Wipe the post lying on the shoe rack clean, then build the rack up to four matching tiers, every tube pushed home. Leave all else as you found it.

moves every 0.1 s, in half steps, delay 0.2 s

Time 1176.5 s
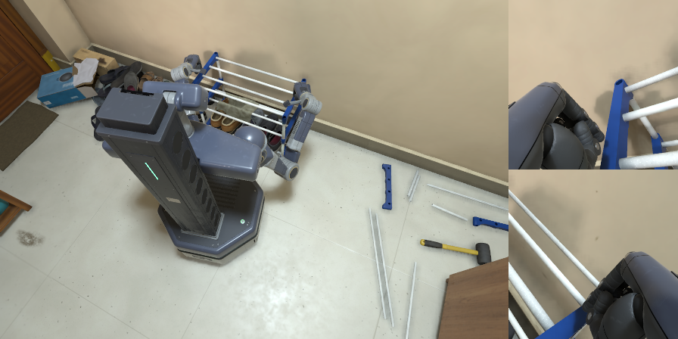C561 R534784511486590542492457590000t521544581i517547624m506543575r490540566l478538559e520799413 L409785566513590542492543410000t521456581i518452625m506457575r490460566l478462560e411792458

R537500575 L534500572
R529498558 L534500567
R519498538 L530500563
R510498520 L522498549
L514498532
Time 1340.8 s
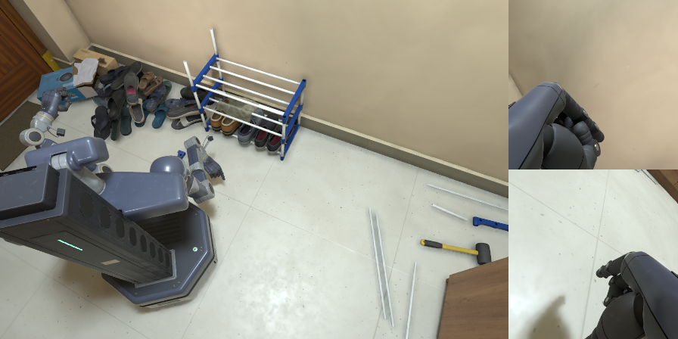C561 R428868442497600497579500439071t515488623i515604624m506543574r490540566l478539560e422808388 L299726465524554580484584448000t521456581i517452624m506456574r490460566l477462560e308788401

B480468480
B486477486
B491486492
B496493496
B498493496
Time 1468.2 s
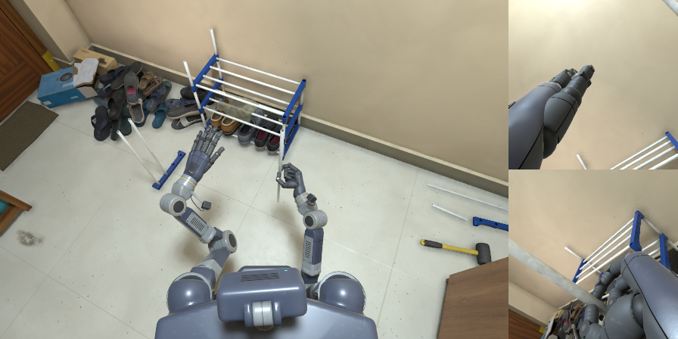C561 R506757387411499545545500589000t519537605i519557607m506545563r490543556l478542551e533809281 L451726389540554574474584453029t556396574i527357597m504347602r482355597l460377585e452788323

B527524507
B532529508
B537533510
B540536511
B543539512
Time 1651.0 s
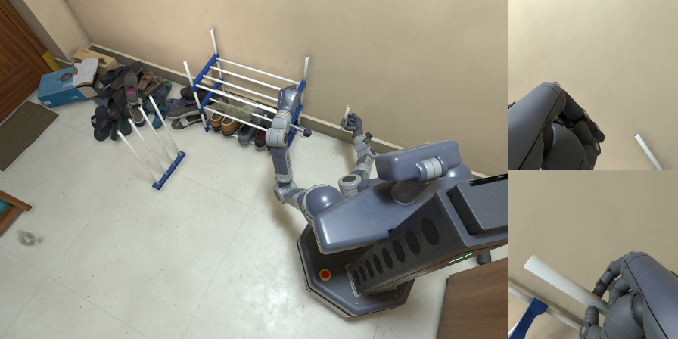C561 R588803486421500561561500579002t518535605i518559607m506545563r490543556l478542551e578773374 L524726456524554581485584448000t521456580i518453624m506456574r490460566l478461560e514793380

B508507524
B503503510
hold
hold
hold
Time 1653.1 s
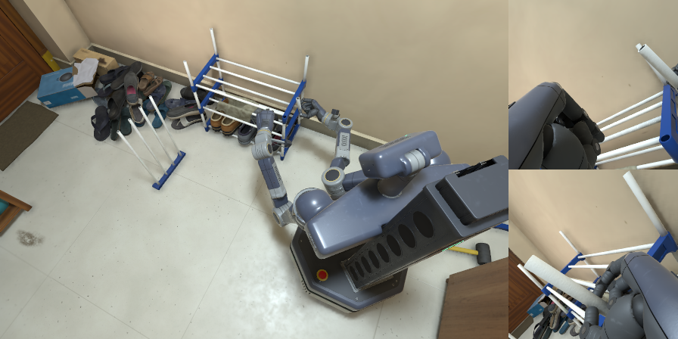C561 R532776480402519501498484599002t518535605i518559607m506545563r490543556l478542551e565768379 L502771463507573568493569428000t521456580i518453624m506456574r490460566l478461560e515805359

R439444486508470487500e493466533 L500578523488496501500
R444450485506472488500 L500560517491498502500
R453464488504474489500 L503538510493498500500
R468492491504482492500 L501516504
R482518496502490496500 L501504502
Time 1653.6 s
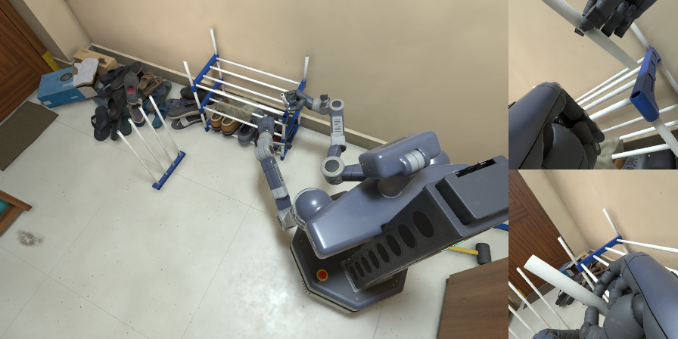C561 R515763475408532475468481593002t518535605i518559607m506545563r490543556l478542551e563761387 L502792468504580560495560420000t521456580i518453624m506456574r490460566l478461560e519807356

R493526498
R499522498
R502512499
hold
hold
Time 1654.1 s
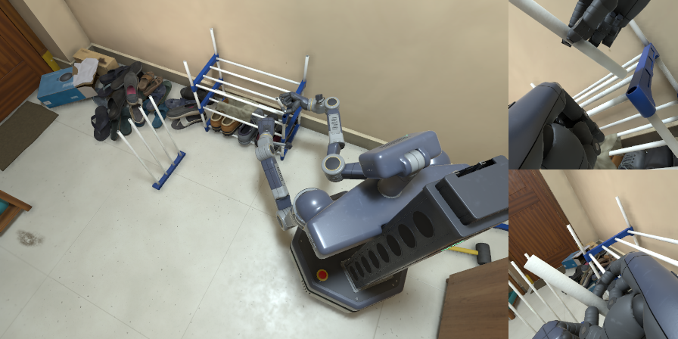C561 R512767474411535469461481590002t518535605i518559607m506545563r490543556l478542551e564761390 L502793469504580560496560420000t521456580i518453624m506456574r490460566l478461560e519807356

hold
hold
hold
R502496499 L502496499
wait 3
R499506498
R497516500
R496520498
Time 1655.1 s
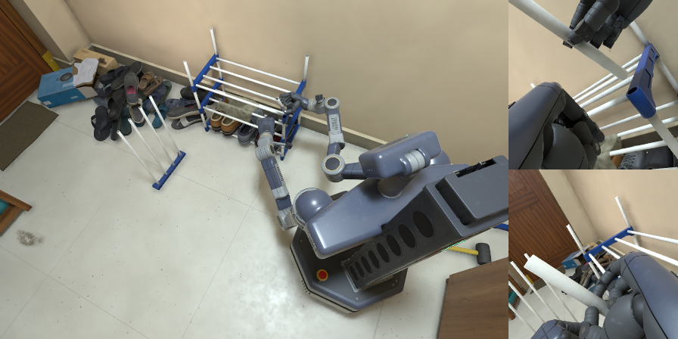C561 R512767474411534469461481590002t518535605i518559607m506545563r490543556l478542551e564762390 L502793469504580560496560420000t521456580i518453624m506456574r490460566l478461560e519807356

R499520498
R500516497
R502508499
R500502500
R500500500
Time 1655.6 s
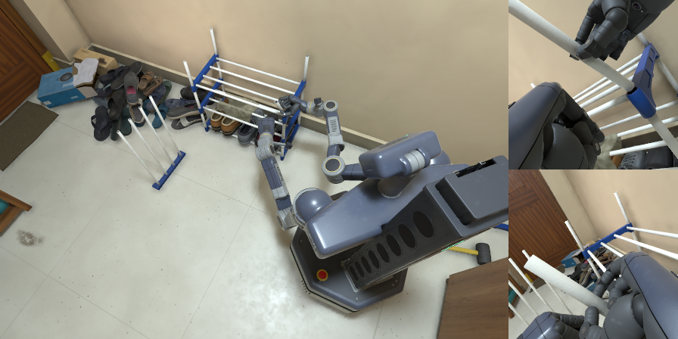C561 R511772474411534469461481590002t518535605i518559607m506545563r490543556l478542551e565764390 L502793469504580560496560420000t521456580i518453624m506456574r490460566l478461560e519807356

R500500497
R498500494
R497500492
R499500496498500501500
R505498504490500510500
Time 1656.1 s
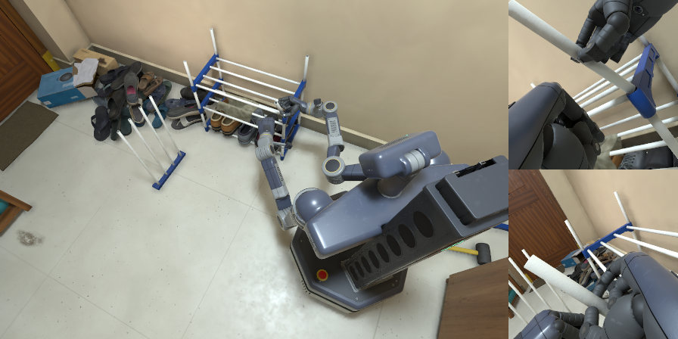C561 R511773473411534469461481590002t518535605i518559607m506545563r490543556l478542551e565764389 L502793469504580560496560420000t521456580i518453624m506456574r490460566l478461560e519807356

R512494513479500519500t501517491i504482488
R517492520474500522500e503484530
R519492521474500522500
R519492521474500522500
R517496520476500521500
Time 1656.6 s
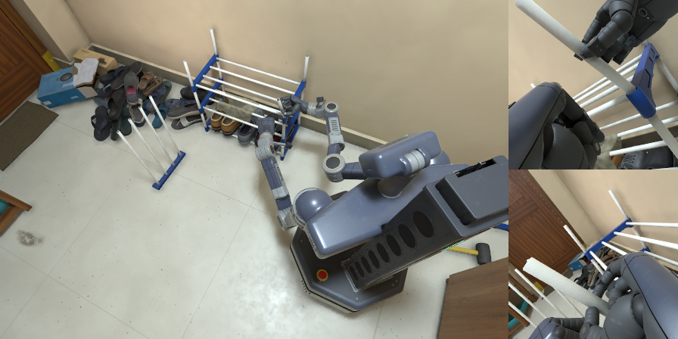C561 R512772475408520466463489592002t517535606i518559607m506545563r490543556l478542551e565763392 L502793469504580560496560420000t521456580i518453624m506456574r490460566l478461560e519807356

R512498513484500515500
R506500505
hold
R502502499
hold
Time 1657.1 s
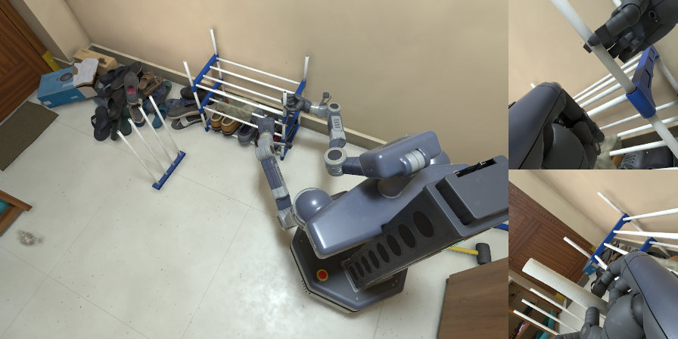C561 R516770479407500464464500593002t517535606i518559607m506545563r490543556l478542551e567761398 L502793469504580560496560420000t521456580i518453624m506456574r490460566l478461560e519807356

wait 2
R500498500
R500494500
R499488496504500495500
R496484491510500490500
R490488487519500486500
R488494484523500480500
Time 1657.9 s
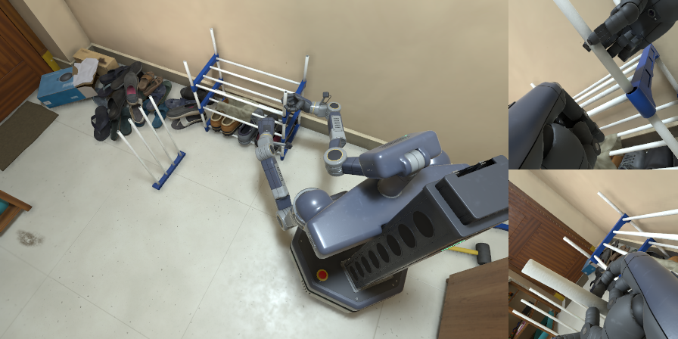C561 R516769479407502464464500593002t517535606i519559607m506545563r490543556l478542551e566761397 L502793469504580559496560420000t521456580i518453624m506456574r490460566l478461560e519807356

R486500481524500479500
R488500481524500479500e494504479
R492500486520500483500e495500484
R494498492513500490500
R498500497506500495500
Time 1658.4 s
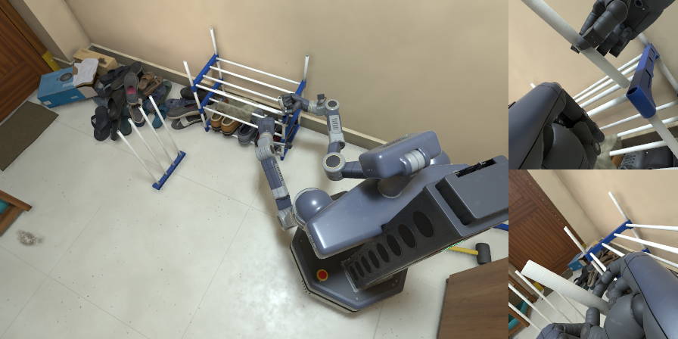C561 R512769475409526467463487592002t516535606i519559607m506545563r490543556l478542551e565762392 L502793469504580560496560420000t521456580i518453624m506456574r490460566l478461560e519807356

hold
R502498499
hold
hold
R502502496
R502508493t504517490
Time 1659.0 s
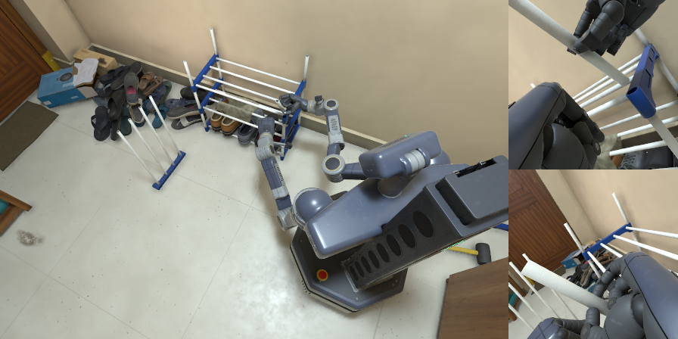C561 R511770474411532469462483591002t516535606i519559607m506545563r490543556l478542551e565762390 L502793469504580560496560420000t521456580i518453624m506456574r490460566l478461560e519807356

R503510490
R501508492
R501506494
R502506499
R502504499
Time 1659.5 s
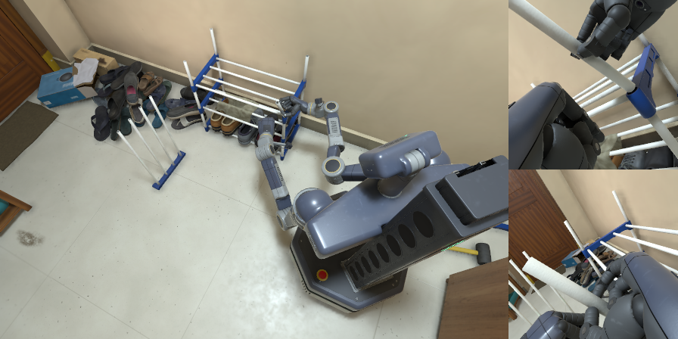C561 R512772473411532469462484591002t518535606i519559606m506545563r490543556l478542551e565763389 L502793469504580560496560420000t521456580i518453624m506456574r490460566l478461560e519807356

hold
R500498497
R499500496
R497500492
R498500494497500502500
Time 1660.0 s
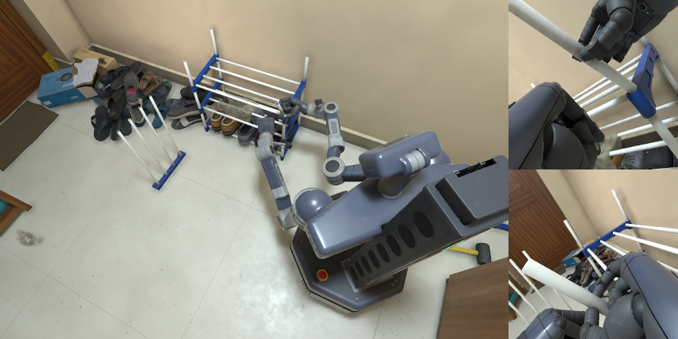C561 R512773472411532469462483591002t517535606i519559606m506545563r490543556l478542551e565764389 L502793469504580560496560420000t521456580i518453624m506456574r490460566l478461560e519807356

R505498504486500508500
R512494516476500515500
R517492522470500520500
R515492524469500521500
R515494524469500519500
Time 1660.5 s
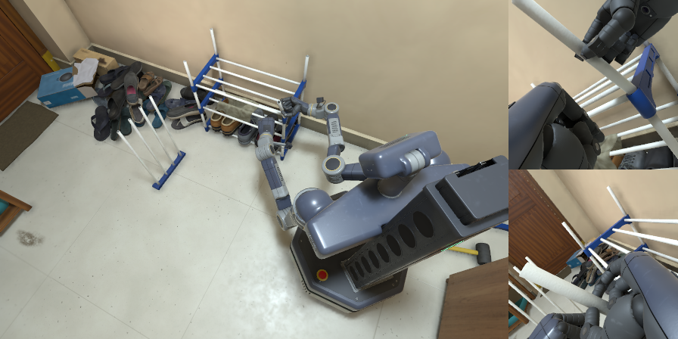C561 R513772474409521465463492593002t517535606i519559606m506545563r490543556l478542551e565763390 L502793469504580560496560420000t521456580i518453624m506456574r490460566l478461560e519807356

R517494522472500516500
R512496513481500512500e503488520
R505498504492500506500
R501500502
R501502502 L500498500
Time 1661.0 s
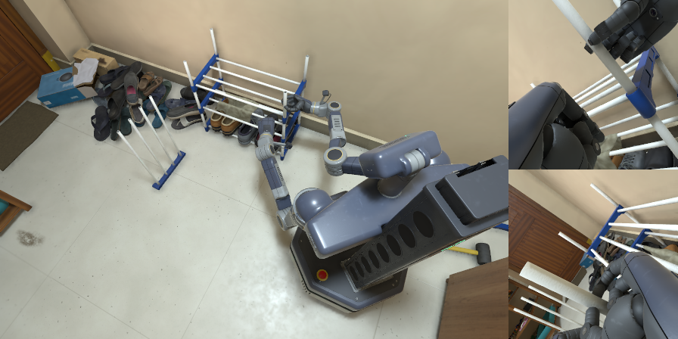C561 R516770479407499463463508592002t517535606i519559606m506545563r490543556l478542551e566760397 L502793469504580560496560420000t521456580i518453624m506456574r490460566l478461560e519807356

hold
R502500499
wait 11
Rt504518490i504483490
hold
hold
hold
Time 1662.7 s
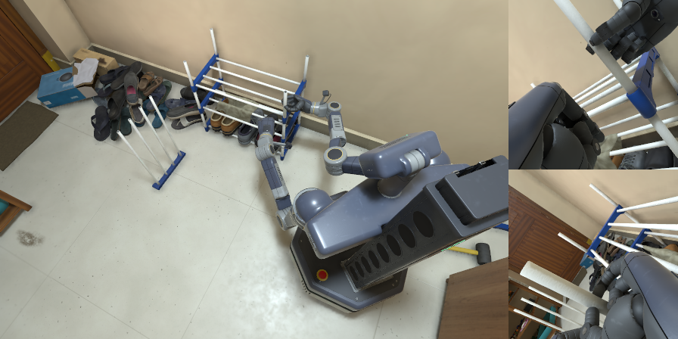C561 R516771479407499463463508593002t517535606i518559606m506545563r490543556l478542551e566760398 L502793469504580560496560420000t521456580i518453624m506456574r490460566l478461560e519807356

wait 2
R502498499498500501500 L506482501498502501500
L510464503497504500500
L516438505494506499500
R503498500 L522418509493506498500
L526404511492508496500
L527400509490510497500
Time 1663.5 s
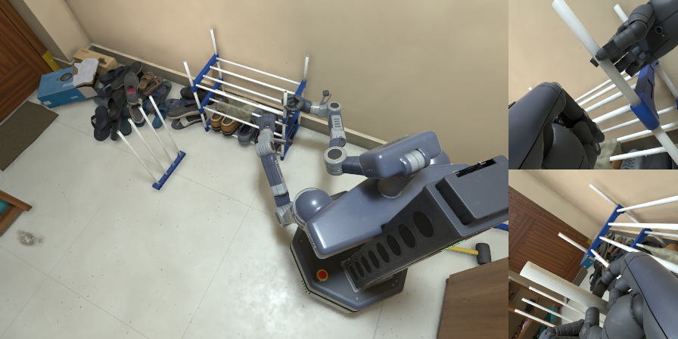C561 R516771479407498463463509593002t517535606i518559607m506545563r490543556l478542551e566760398 L504786470505582557494558419000t521456580i518453624m506456574r490460566l478461560e517805361

L527398509490508497500
L527398509490508497500
L526398511490510497500
L526400511492510499500
L527410512492508499500
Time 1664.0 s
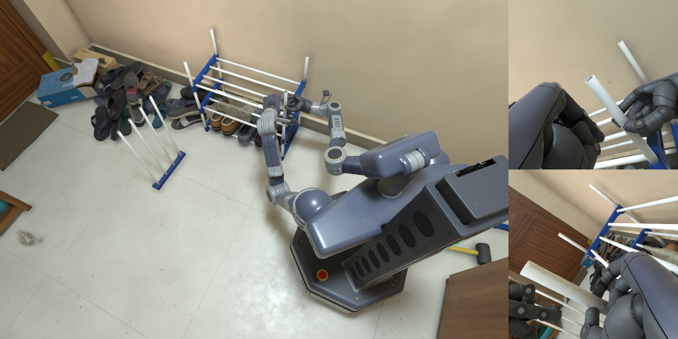C561 R516771479407498463463509592002t517535606i518559607m506545563r490543556l478542551e566760398 L511759472512586550489551415000t521456580i518453624m506456574r490460566l478461560e508790381

L525426516493506498500
L519460521496504498500
L514492522497504500500
L509510518
L505514514
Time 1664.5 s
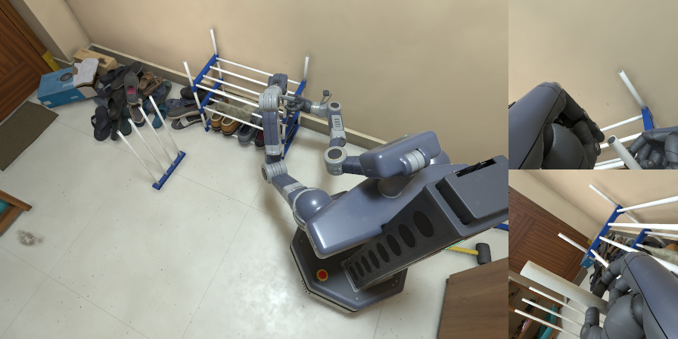C561 R516771479407498463463509593002t517535606i518559607m506545563r490543556l478542551e566760398 L518739476517589542484544412000t521456580i518453624m506456574r490460566l478461560e505771395

L503510508
hold
hold
hold
hold
